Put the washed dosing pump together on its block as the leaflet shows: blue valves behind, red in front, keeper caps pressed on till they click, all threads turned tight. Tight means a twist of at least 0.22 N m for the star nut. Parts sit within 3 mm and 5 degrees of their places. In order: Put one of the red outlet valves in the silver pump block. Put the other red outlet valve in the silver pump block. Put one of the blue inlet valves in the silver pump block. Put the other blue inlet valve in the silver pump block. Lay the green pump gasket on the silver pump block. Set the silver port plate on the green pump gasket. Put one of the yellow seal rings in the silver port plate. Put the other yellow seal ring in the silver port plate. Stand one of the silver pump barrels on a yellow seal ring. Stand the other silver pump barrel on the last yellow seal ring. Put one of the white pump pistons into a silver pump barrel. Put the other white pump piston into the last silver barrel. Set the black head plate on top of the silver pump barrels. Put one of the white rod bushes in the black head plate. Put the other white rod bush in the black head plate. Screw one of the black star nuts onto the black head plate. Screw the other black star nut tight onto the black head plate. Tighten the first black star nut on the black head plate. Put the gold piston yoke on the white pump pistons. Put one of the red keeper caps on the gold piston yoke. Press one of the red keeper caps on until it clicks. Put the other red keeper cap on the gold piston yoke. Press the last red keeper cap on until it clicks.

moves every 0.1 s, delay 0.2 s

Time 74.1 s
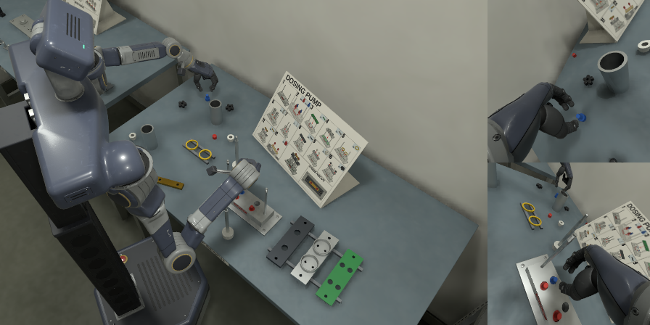C552 R499783453498600502515499599025t515527625i523567626m507567626r490541564l479539558e449772381 L460795581501600499401500487028t515474625i523432626m506431626r490460566l479461560e362734552

R546488489500517500500l500500501
R552497488500516500500
R553502488500515499500
R553504487500516499500
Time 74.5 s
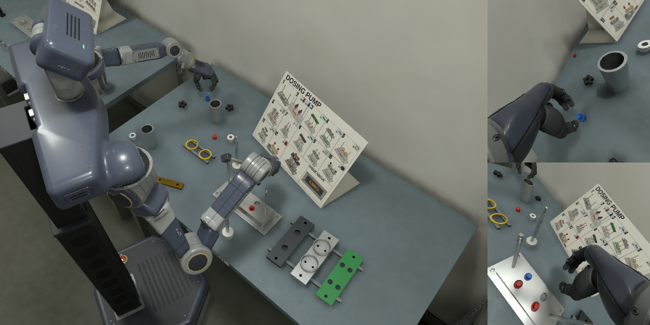C552 R516775450498600502540499592025t515527625i523567626m507567626r490541566l479539559e462766378 L460795581501600499401500487028t515474625i523432626m506431626r490460566l479461560e362734552

R553504485499516499500
R549505479499516499500
R544506469500518499500
R533506458500518499500
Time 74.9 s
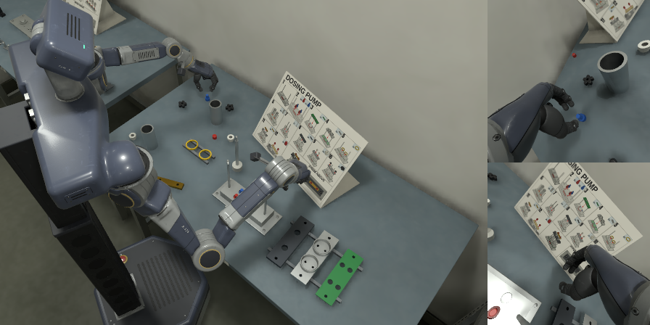C552 R540776444498600501560500580025t515527625i523567626m507567626r490541566l479539560e472761378 L460795581501600499401500487028t515474625i523432626m506431626r490460566l479461560e362734552

R523505450500517499500e493501487
R513504446499517499500e488504485
R507504444499516499500
R505504444499515499500
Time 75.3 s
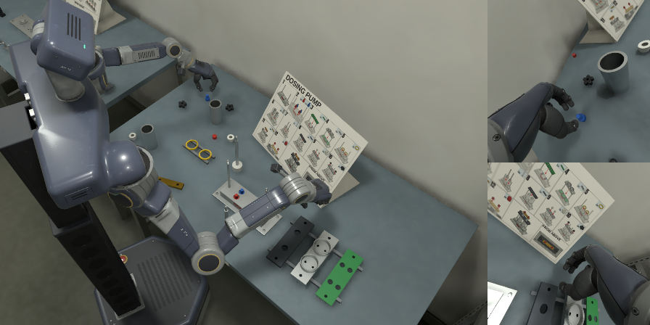C552 R553779425499600501579500561025t515527625i523567626m507567626r490541566l479539560e472759375 L460795581501600499401500487028t515474625i523432626m506431626r490460566l479461560e362734552

R505505445499515500500
R505504449500514500500
R504504453500512500500
R503503465499509500500
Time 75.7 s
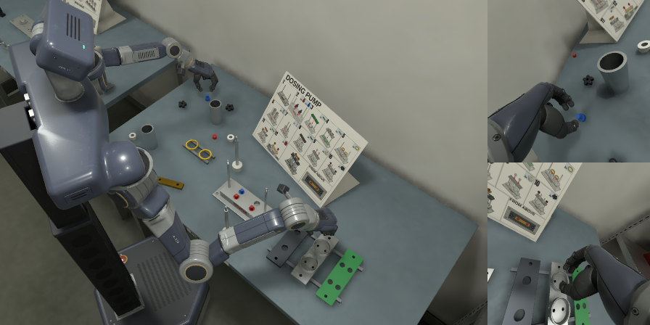C552 R556781401500600501591500541025t515527625i523567626m507567626r490541566l479539560e466762371 L460795580501600499401500487028t515474625i523432626m506431626r490460566l479461560e362734552

R502501477499506500500
R500500489
R499499497500501500500
R499499500
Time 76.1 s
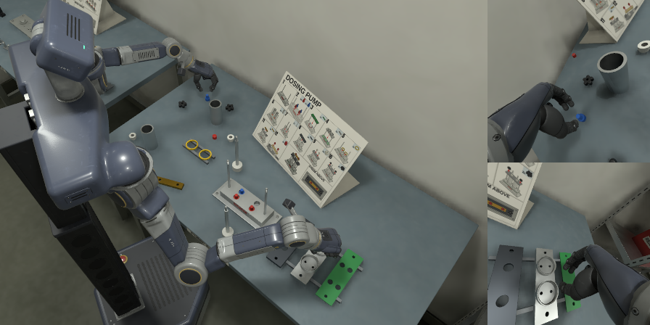C552 R557782388500600501595500530025t515527625i523567626m507567626r490541566l479539560e463763369 L460795580501600499401500487028t515474625i523432626m506431626r490460566l479461560e362734552

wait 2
Rt499496500i500505501m499502500r500499501
Rt499485502i500518502m499512502r500497512l501499504
Rt499471501i499527501m499522503r499508537l501501526
Rt500468498i498531497m498533500r497544553l497524546
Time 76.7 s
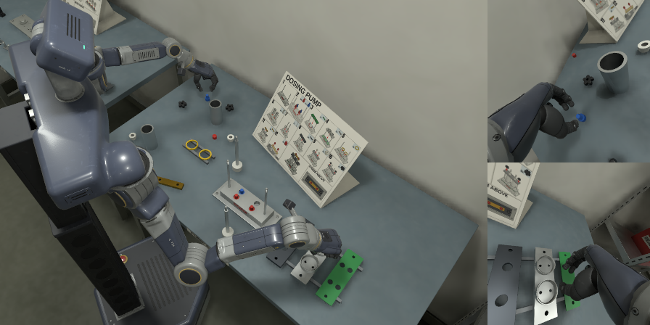C552 R557782388500600501596500529030t515524625i523570627m506568626r490540567l479539560e463763368 L460795580500600499401500487028t515474625i523432626m506431626r490460566l479461560e362734552

Rt501477496i498521496r498562541l491559538
Rm499516497r499551516l492559516
Rr500528499l497539495
Rr500512497l501513495
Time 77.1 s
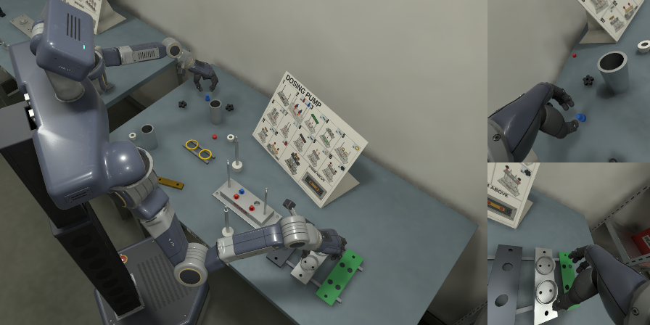C552 R557782388500600501596500529096t515491624i522604625m504602627r488588624l473579610e463763368 L460795580500600499401500487028t515474625i523432626m506431626r490460566l479461560e362734552

Rt500499500l500506497
hold
Rr500501500l500502499
hold
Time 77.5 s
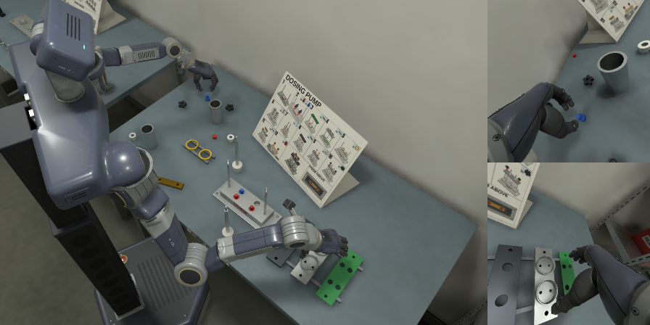C552 R557782388500600500596500529096t515488623i521605624m504606625r488606621l472603603e463763368 L460795580500600499401500487028t515474625i523432626m506431626r490460566l479461560e362734552

L499500499
L500504499500500501500
L500509499
L500515499
L500518499501500500500
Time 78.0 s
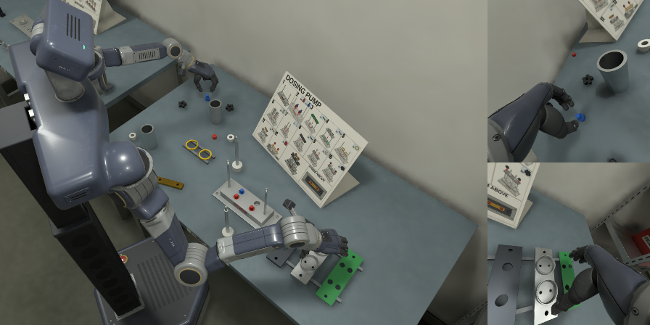C552 R557782388500600501596500529096t515487623i521605624m504606625r488607621l472605602e463763368 L461796580500600499401499487028t515474625i523432626m506431626r490460566l479461560e363734552

L499516500
L499511500
L499505500
hold
